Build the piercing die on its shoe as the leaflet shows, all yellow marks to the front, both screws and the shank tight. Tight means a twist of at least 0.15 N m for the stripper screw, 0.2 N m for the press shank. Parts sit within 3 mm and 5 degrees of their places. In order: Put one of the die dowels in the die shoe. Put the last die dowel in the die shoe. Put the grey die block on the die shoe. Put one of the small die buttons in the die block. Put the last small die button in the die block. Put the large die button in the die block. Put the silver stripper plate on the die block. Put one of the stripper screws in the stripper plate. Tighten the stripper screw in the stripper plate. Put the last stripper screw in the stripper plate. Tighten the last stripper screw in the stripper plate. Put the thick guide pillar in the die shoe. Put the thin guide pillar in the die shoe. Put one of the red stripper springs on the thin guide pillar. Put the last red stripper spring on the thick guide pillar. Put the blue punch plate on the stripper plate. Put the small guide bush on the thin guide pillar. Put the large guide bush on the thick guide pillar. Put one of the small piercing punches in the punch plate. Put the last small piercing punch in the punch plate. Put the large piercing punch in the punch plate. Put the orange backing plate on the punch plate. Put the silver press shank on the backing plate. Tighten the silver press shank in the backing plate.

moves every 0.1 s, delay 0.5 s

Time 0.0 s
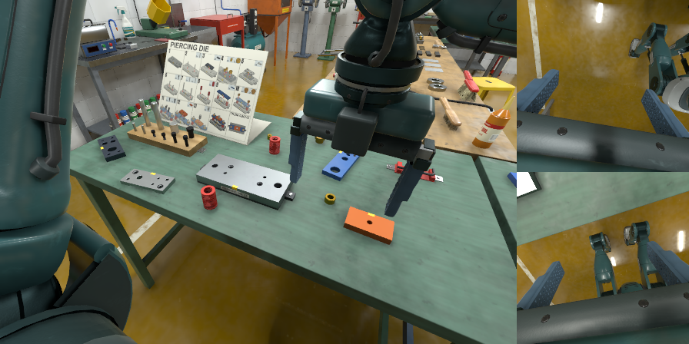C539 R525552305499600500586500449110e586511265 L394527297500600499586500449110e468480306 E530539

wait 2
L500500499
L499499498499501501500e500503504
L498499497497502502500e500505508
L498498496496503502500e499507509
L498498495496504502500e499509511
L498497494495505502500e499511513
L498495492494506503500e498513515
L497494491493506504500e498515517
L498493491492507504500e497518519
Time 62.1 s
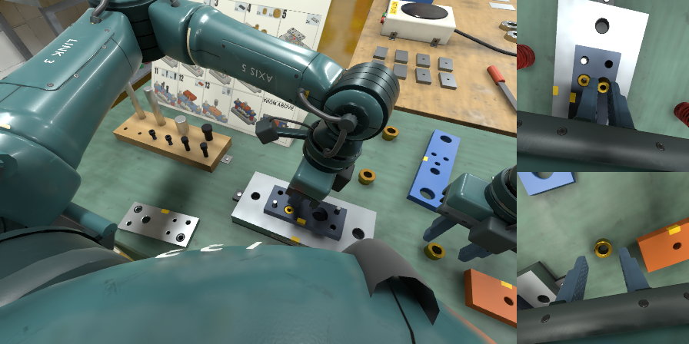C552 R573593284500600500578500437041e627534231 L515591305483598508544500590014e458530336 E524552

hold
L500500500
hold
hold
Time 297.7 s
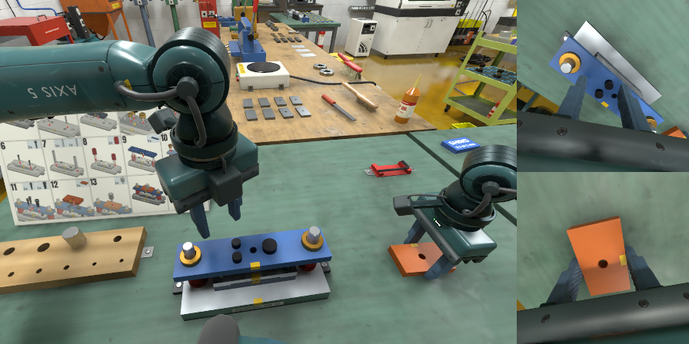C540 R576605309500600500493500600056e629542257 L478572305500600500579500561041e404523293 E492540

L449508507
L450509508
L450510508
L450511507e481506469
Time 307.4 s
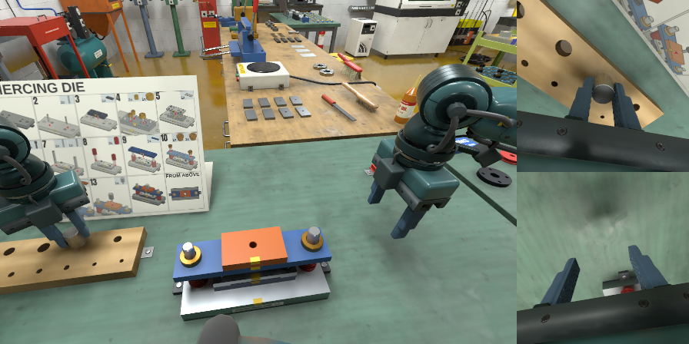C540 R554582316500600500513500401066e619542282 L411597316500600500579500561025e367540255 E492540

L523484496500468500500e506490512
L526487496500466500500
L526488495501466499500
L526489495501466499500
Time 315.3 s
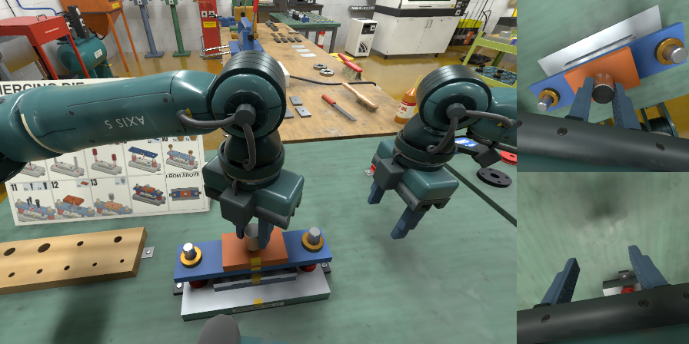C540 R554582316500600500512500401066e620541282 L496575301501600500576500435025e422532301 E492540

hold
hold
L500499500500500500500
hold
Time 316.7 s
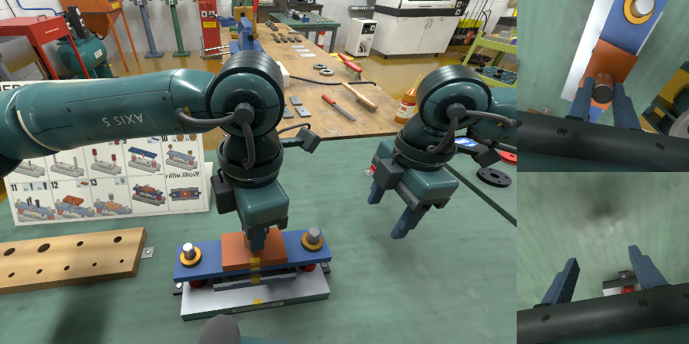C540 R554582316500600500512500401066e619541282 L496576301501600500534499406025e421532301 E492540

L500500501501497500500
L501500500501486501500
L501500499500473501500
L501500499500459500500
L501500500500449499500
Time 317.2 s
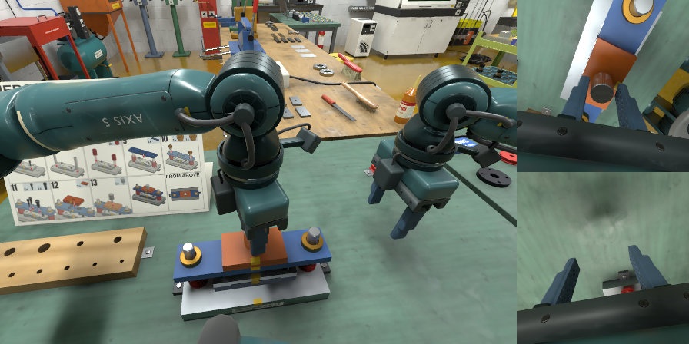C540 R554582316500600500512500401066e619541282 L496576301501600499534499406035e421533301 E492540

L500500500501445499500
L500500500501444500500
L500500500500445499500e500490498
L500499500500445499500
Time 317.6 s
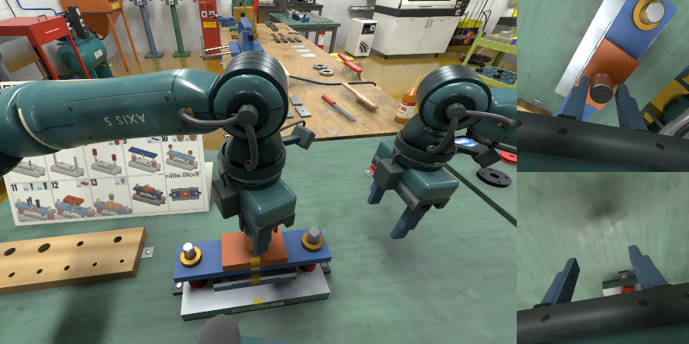C540 R554582316500600500512500401066e619541282 L496576300500600500560500420035e422531301 E492540

L499499500500444499500
L500500500501444499500
L500500500501445500500
L500500500500445500500e500488497
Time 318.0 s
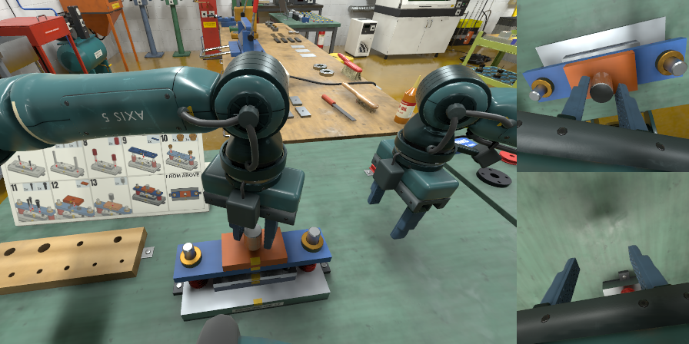C540 R554582316500600500512500401066e619541282 L496576300500600500600500491035e422527301 E492540

L500500500500444499500
L500500500501444499500
L500500500501445499500
L500500500500445499500
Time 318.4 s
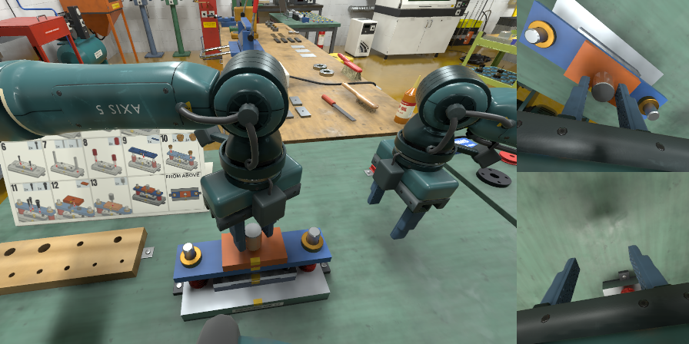C540 R554582316500600500512500401066e619541282 L496576300500600500573500569035e422524300 E492540

L499500500500444500500e500485495
L500500501501444500500
L500499500501444499500
L500500500500445499500
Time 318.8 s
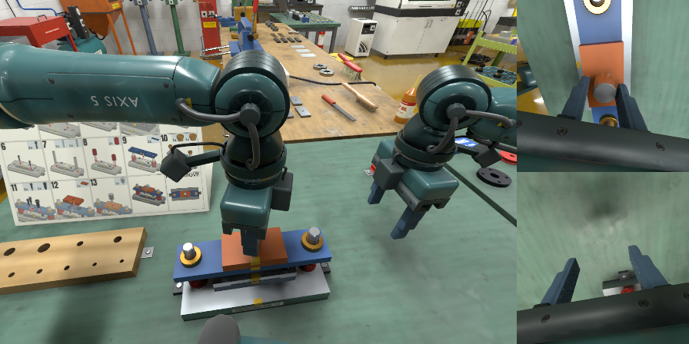C540 R554582316500600500512500401066e619541282 L496576300500600500497500600035e421519298 E492540

L500500500500445500500
L500500500501445500500
L500500500501444499500e503483492
L500500500500444499500
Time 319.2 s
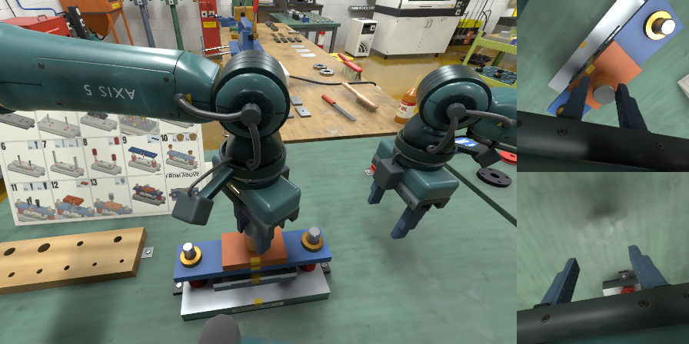C540 R554582316500600500512500401066e619541282 L496575300500600500423500563035e422512296 E492540

L500499500500445500500
L500500500501447500500
L500500500501456500500
L499500500500468499465
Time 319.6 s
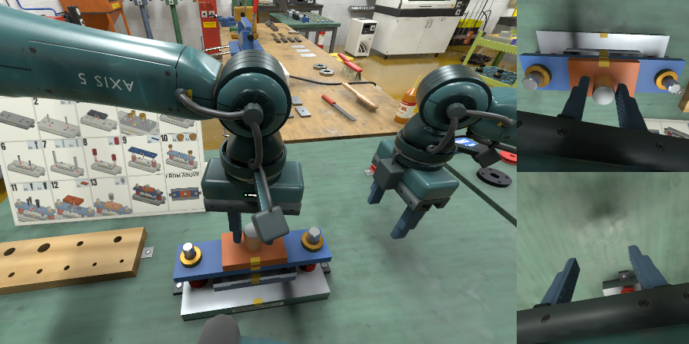C540 R554582316500600500512500401066e619541282 L496575300500600500400500495035e423508294 E492540

L500500501500483499500
hold
hold
hold
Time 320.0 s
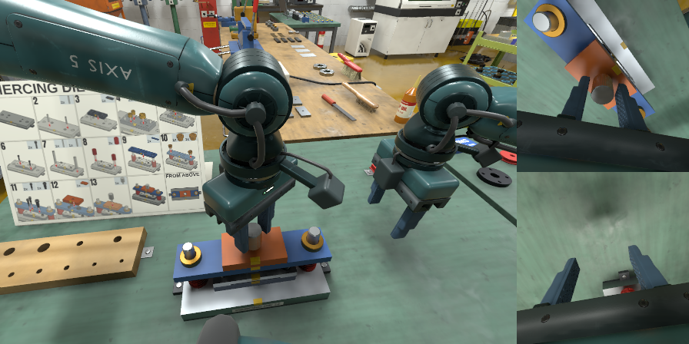C540 R554582316500600500512500401066e619541282 L496575300500600500444500417035e425499290 E492540

hold
L500500499500513500500
L500500499500527501500
L500500499500541501500
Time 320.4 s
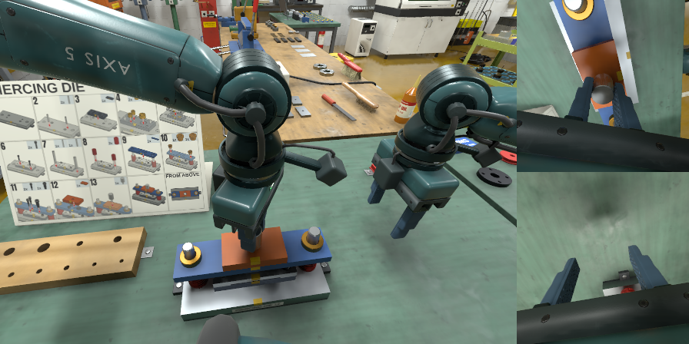C540 R554582316500600500512500401066e619541282 L496575301500600500463500407025e425498289 E492540

L500500499499551501500
L500500499499555501500
L500500499499555501500
L501500499499555501500
L501500499499555501500e499512506
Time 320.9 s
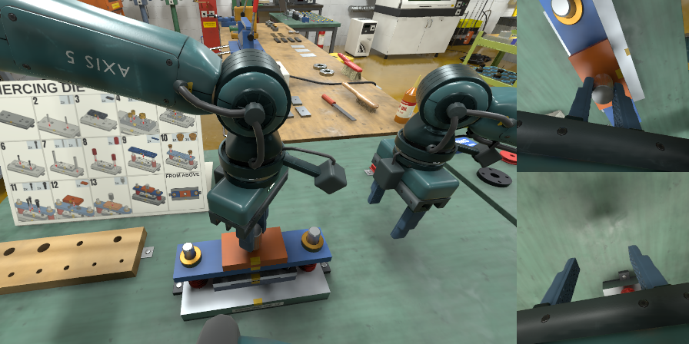C540 R554582316500600500512500401066e619541282 L496575300500600500439500421025e424502291 E492540

L501500499499556501500
L501500499499556502500
L501500499500555502500
L501500499500555501500
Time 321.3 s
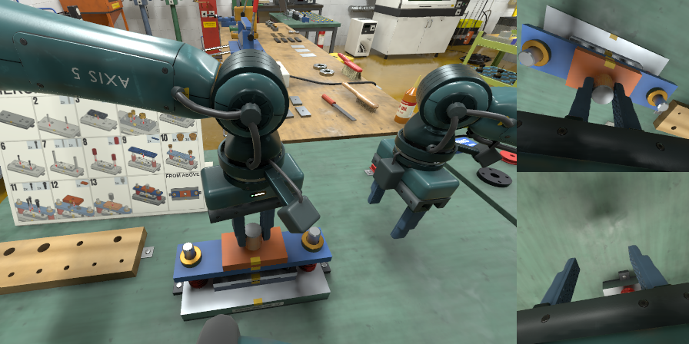C540 R554582316500600500512500401066e619541282 L496575300501600500400501491025e422509295 E492540

L502500499499555501500
L502500499499556502500
L502500499500556501500
L502500499500556501500e502509503
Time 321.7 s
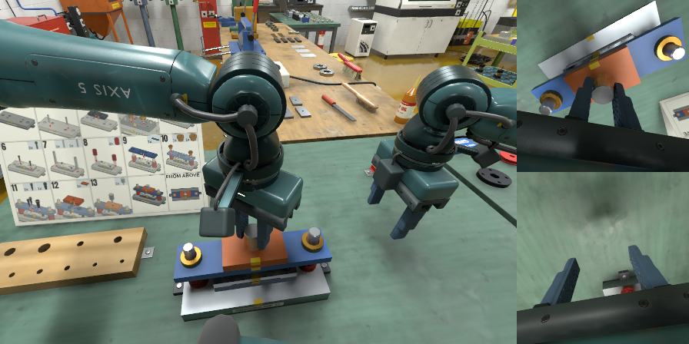C540 R554582316500600500512500401066e620541282 L496576300501600500427500569025e421515297 E492540

L502500499499556501500
L502500499499555501500
L502500498499555501500
L502500498499556501500
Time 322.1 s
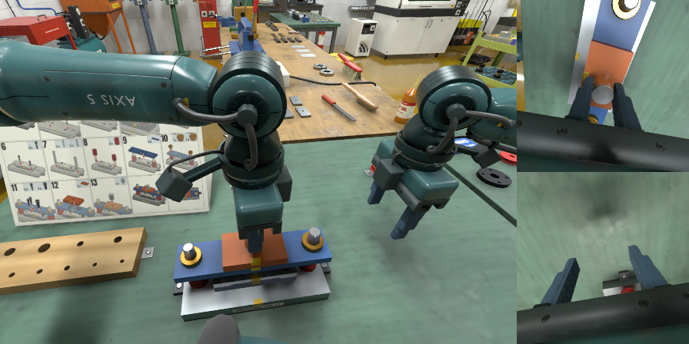C540 R554582316500600500512500401066e620541282 L496576301500600500503500600025e421521299 E492540

L502500498499556501500
L502500498499556501500e503507502
L502500498499555501500
L501500498499555502500
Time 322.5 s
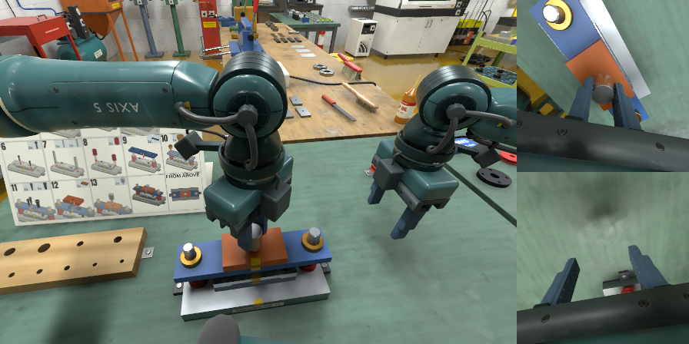C540 R554582316500600500512500401066e620541282 L496576301500600500576500565025e421525300 E492540

L501500498499556502500
L501500498499554502500
L501500498499545502500
L501500499499534501500
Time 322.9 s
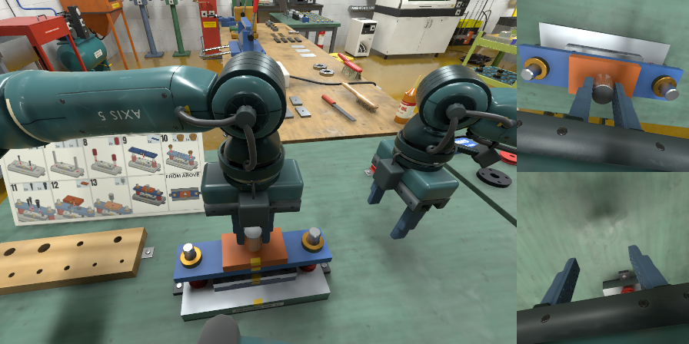C540 R554582316500600500512500401066e620541282 L496576301501600501599499486025e421529301 E492540

L501500499500519501500
L501500499500506501500
hold
hold
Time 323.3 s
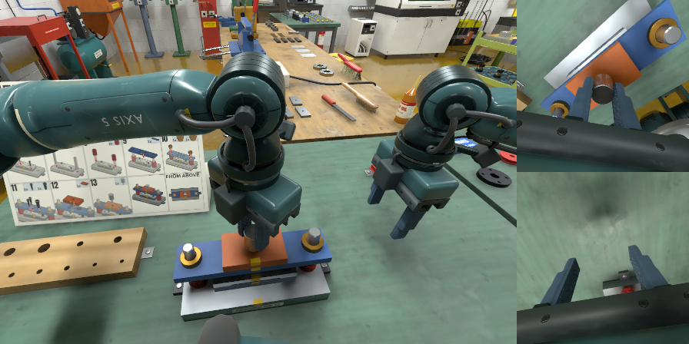C540 R554582316500600500512500401066e620541282 L496576301501600500558500419025e422533301 E492540

L500500500500500500500
hold
hold
hold
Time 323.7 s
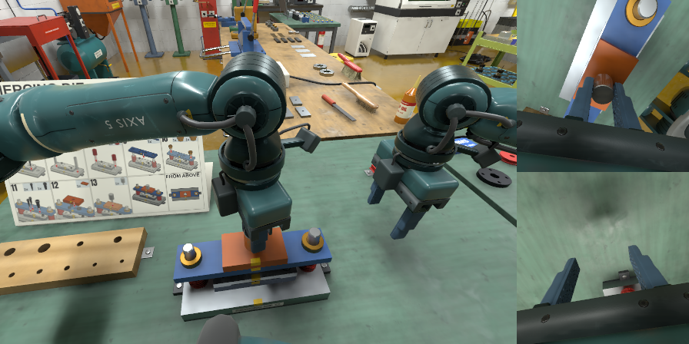C540 R554582316500600500512500401066e620541282 L496576301501600500537500407025e422533301 E492540

L500500500500500500500
hold
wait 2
L500500500500500500510
hold
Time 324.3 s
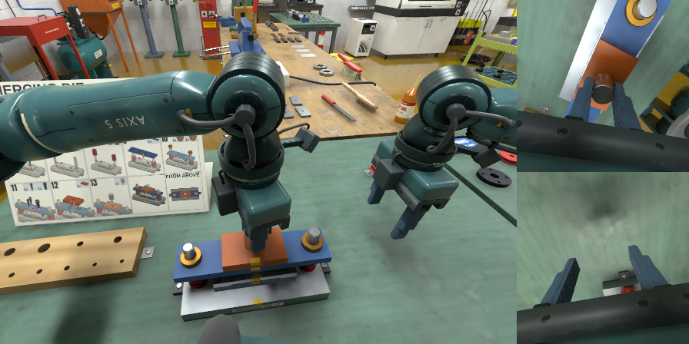C540 R554582316500600500512500401066e619541282 L496576301501600500537499407025e422533301 E492540

hold
hold
L500500500501497500500
L501500499501486501500
L501500498500472501500
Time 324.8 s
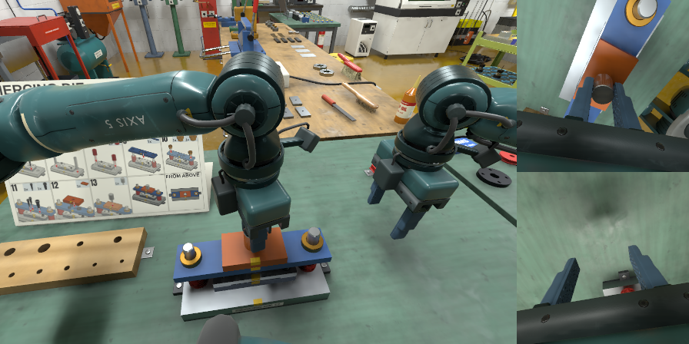C540 R554582316500600500512500401066e619541282 L496576301501600499537499407031e422534301 E492540

L501499499500459500500
L500499500500449499500
L500500500500445499500
L500500500501445500500
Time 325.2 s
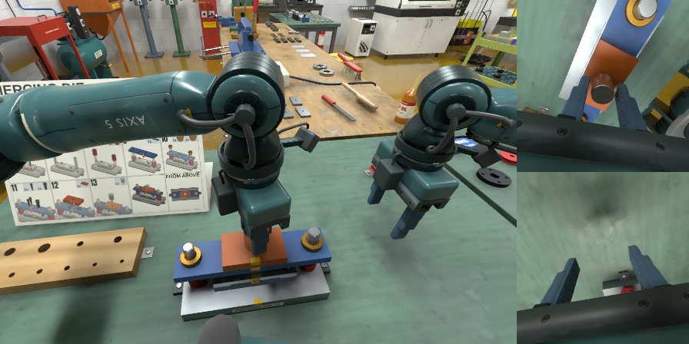C540 R554582316500600500512500401066e619541282 L496576301501600500541500409035e422533301 E492540

L500500500501445500500
L500500500500445499500e498491498
L500500500500444499500
L500500500500445499500
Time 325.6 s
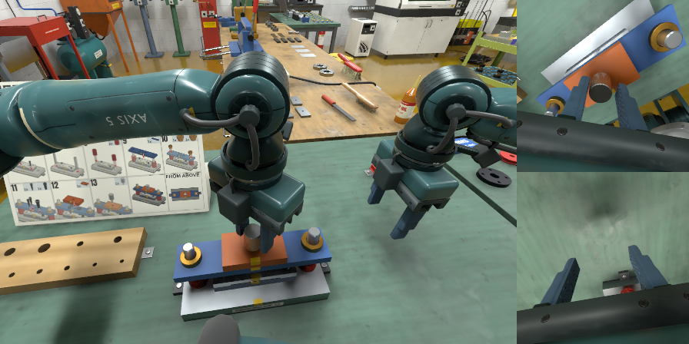C540 R554582316500600500512500401066e619541282 L496576300500600500589500454035e422531301 E492540

L500500500501445499500
L499500500501445500500
L500500500500445499500e499488497
L500500500500445499500
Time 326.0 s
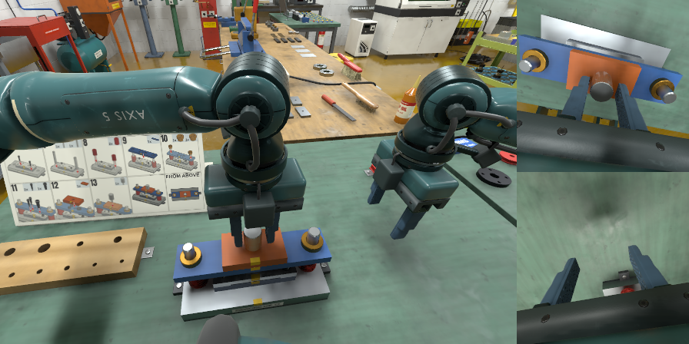C540 R554582316500600500512500401066e619541282 L496576300500600500593500536035e422527300 E492540

L500500500500445499500
L500500500501445500500
L500500500501444500500
L500500500500444499500e500486495
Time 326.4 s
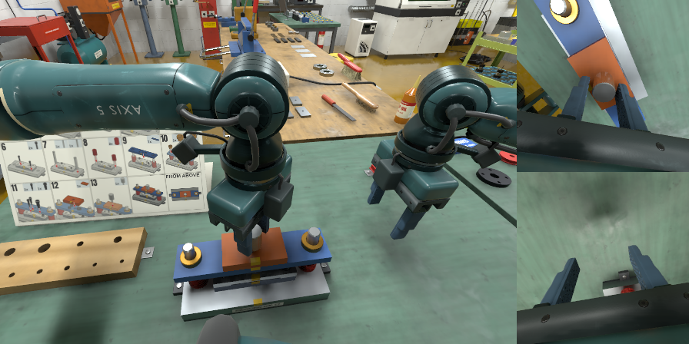C540 R554582316500600500512500401066e619541282 L496576300500600500536500593035e421523299 E492540

L499500500500445499500
L500499500501445500500
L500500500501445500500
L500500501500445499500
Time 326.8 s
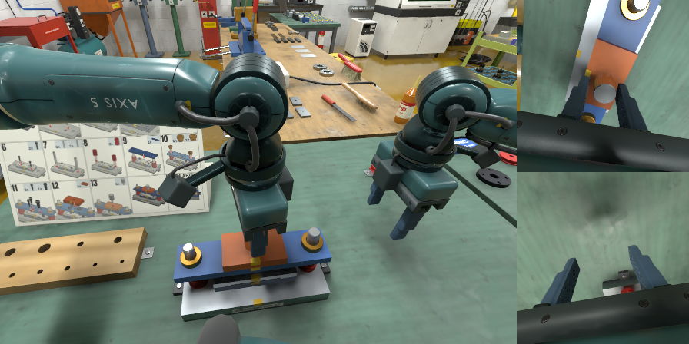C540 R554583316500600500512500401066e619541282 L496576300500600500454500589035e422518298 E492540

L500500500500445499500
L500500500501445500500
L500500500501445500500
L500500500500447499500e504483492
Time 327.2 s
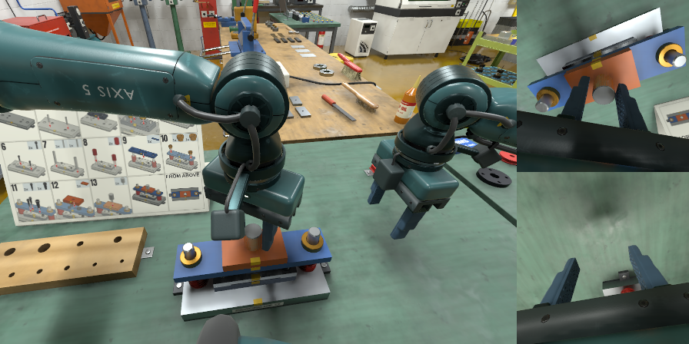C540 R554582316500600500512500401066e619541282 L496576300500600500403500524035e422512296 E492540

L499500500500456499500
L499499500500468500465
L500500500500484500500
hold
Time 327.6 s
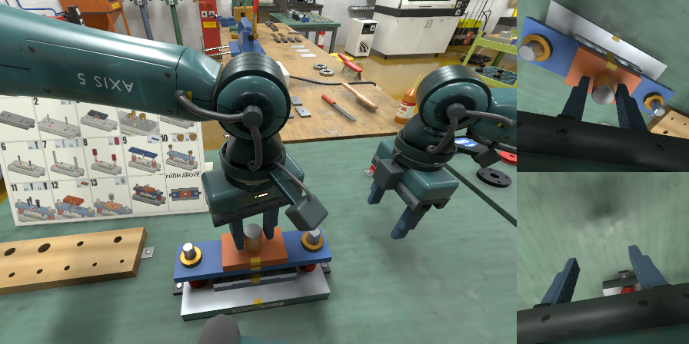C540 R554582316500600500512500401066e619541282 L496576300500600500417500444035e423506293 E492540

hold
hold
L500500499500500500500
hold
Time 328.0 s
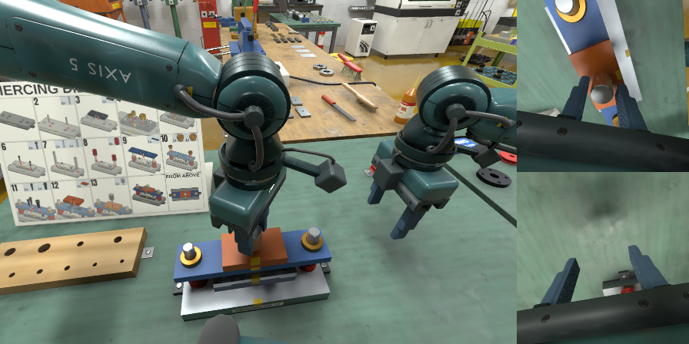C540 R554582316500600500512500401066e619541282 L496576300500600500462500407028e424501291 E492540

hold
L500500499500513500500
L500500499500528500500
L500500499500541501500
L500500499499551501500
L500500499499556501500
